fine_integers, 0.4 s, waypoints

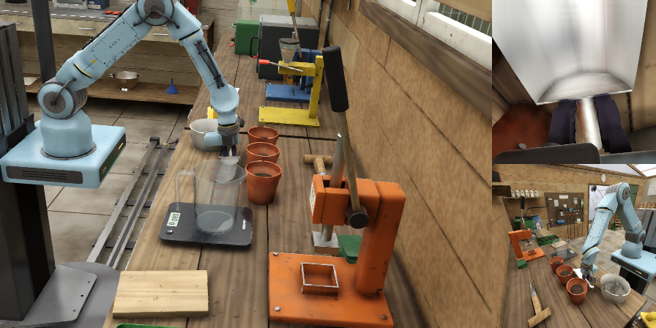R 579 10 24, 18 -2 -98, -98 10 -18, 17. Camera 628 -1308 668, 0 89 -45, 100 4 7
57900,1047,2435,-20204,22321,-2051,1651

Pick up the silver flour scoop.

57079,1736,6428,-20451,21868,-1662,0
